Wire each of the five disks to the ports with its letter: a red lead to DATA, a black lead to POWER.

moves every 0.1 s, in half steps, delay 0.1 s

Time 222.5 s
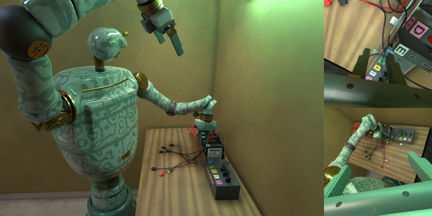C520 R507505406539578550546531416110e435495338 L551631463487598482595517528032e513601524

L445510550526480523500e508454542
L445514548529480522500e506458535
L445514548529480522500e506462529
L445512548527480521500e502466526
L448514546527480521500
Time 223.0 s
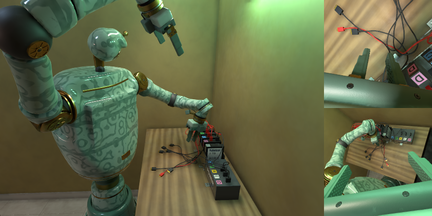C520 R507505406539578550546531416110e435495338 L536634476471596503584524549032e514590535

L448514546527482521500
L448512546527482521500
L446510544528480519500
L446510544528480519500
L446510544527482521540
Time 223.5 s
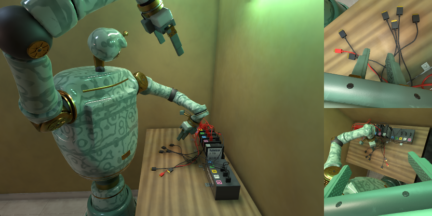C520 R507505406539578550546531416110e435495338 L523637488452586519569524568032e514583541

L448510545527482521540
L449512543527480521540
L447512542528480519511
L445524541528482519500
L444542543528482519500
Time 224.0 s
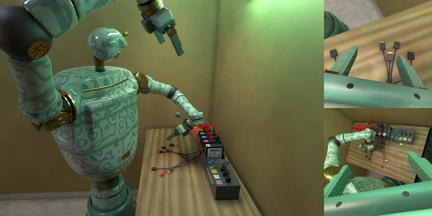C520 R507505406539578550546531416110e435495338 L507641500432568529550515585076e513579544

L446562544526482519500
L447576542524484518500
L453574536520486515500
L464558528515490511500
L478536518509494505500
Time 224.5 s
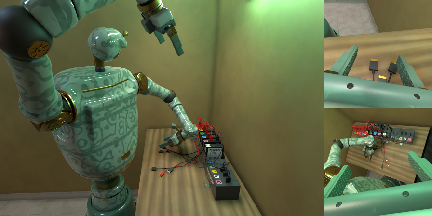C520 R507505406539578550546531416110e435495338 L494658511418549530536502593076e509586543

L489516507504498501500
hold
hold
hold
hold
L503512497500500500460
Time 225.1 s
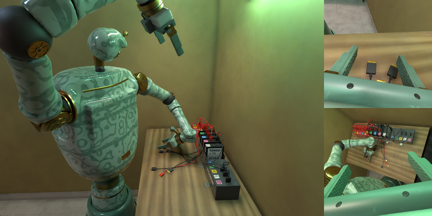C520 R507505406539578550546531416110e435495338 L492661512417547530534500594076e507589542

L506524494
L507534492501498498500
L509536492499498497500
L504536495
L499532497
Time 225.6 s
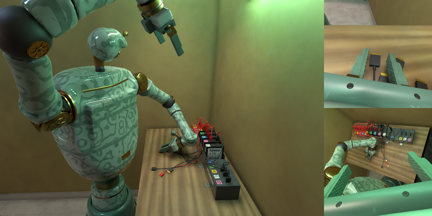C520 R507505406539578550546531416110e435495338 L494668511417547529533500594036e507594539

L496522499
L497512501
hold
L500502500
hold
L500500500500500500464
hold
